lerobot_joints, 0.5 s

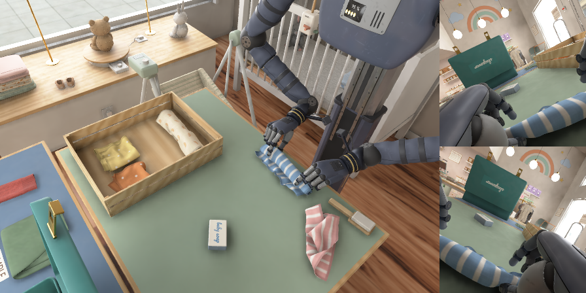R joints 6 30 -102 93 -73 -87 131, 251 -78 831, 60 17 -78, 80 -11 59, 15, tips 15 25 124, 15 68 126, 6 43 74, -10 41 65, -22 40 58. L joints -20 32 -57 95 -104 -41 133, 274 65 831, 52 -34 -78, -80 13 -59, 15, tips 15 -26 125, 15 -68 125, 7 -43 74, -10 -40 65, -22 -39 59. Torso joints 878. Base. Camera 872 328 1604, -46 -51 -72, -76 65 3
{"right_j1.pos": 5.9, "right_j2.pos": 30.3, "right_j3.pos": -101.6, "right_j4.pos": 92.6, "right_j5.pos": -73.4, "right_j6.pos": -87.5, "right_j7.pos": 130.9, "right_grip.pos": 16, "right_thumb_x.pos": 15.1, "right_thumb_y.pos": 25.4, "right_thumb_z.pos": 124.3, "right_index_x.pos": 14.8, "right_index_y.pos": 68.2, "right_index_z.pos": 125.7, "right_middle_x.pos": 6.1, "right_middle_y.pos": 43.2, "right_middle_z.pos": 73.8, "right_ring_x.pos": -9.7, "right_ring_y.pos": 40.5, "right_ring_z.pos": 65.3, "right_little_x.pos": -21.9, "right_little_y.pos": 39.8, "right_little_z.pos": 58.5, "left_j1.pos": -20.0, "left_j2.pos": 31.6, "left_j3.pos": -57.2, "left_j4.pos": 94.6, "left_j5.pos": -104.5, "left_j6.pos": -41.4, "left_j7.pos": 133.0, "left_grip.pos": 15, "left_thumb_x.pos": 14.9, "left_thumb_y.pos": -25.7, "left_thumb_z.pos": 124.7, "left_index_x.pos": 15.2, "left_index_y.pos": -67.8, "left_index_z.pos": 125.2, "left_middle_x.pos": 6.5, "left_middle_y.pos": -43.2, "left_middle_z.pos": 73.6, "left_ring_x.pos": -9.5, "left_ring_y.pos": -40.4, "left_ring_z.pos": 64.5, "left_little_x.pos": -21.5, "left_little_y.pos": -39.5, "left_little_z.pos": 58.6, "t1.pos": 877.9, "forward.pos": 0.0, "left.pos": 0.0, "turn_left.pos": 0.0}

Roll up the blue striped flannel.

{"right_j1.pos": 5.7, "right_j2.pos": 30.5, "right_j3.pos": -102.3, "right_j4.pos": 93.3, "right_j5.pos": -73.6, "right_j6.pos": -88.3, "right_j7.pos": 130.6, "right_grip.pos": 21, "right_thumb_x.pos": 15.2, "right_thumb_y.pos": 22.1, "right_thumb_z.pos": 124.3, "right_index_x.pos": 14.8, "right_index_y.pos": 70.5, "right_index_z.pos": 125.7, "right_middle_x.pos": 6.0, "right_middle_y.pos": 43.2, "right_middle_z.pos": 73.3, "right_ring_x.pos": -9.7, "right_ring_y.pos": 40.0, "right_ring_z.pos": 65.6, "right_little_x.pos": -21.3, "right_little_y.pos": 39.3, "right_little_z.pos": 59.2, "left_j1.pos": -20.8, "left_j2.pos": 32.1, "left_j3.pos": -57.2, "left_j4.pos": 95.4, "left_j5.pos": -104.7, "left_j6.pos": -41.9, "left_j7.pos": 132.9, "left_grip.pos": 20, "left_thumb_x.pos": 14.8, "left_thumb_y.pos": -23.2, "left_thumb_z.pos": 124.7, "left_index_x.pos": 15.2, "left_index_y.pos": -71.2, "left_index_z.pos": 125.2, "left_middle_x.pos": 6.4, "left_middle_y.pos": -43.3, "left_middle_z.pos": 73.7, "left_ring_x.pos": -9.5, "left_ring_y.pos": -40.4, "left_ring_z.pos": 65.5, "left_little_x.pos": -21.5, "left_little_y.pos": -39.5, "left_little_z.pos": 59.5, "t1.pos": 877.9, "forward.pos": -0.1, "left.pos": 0.0, "turn_left.pos": 0.0}
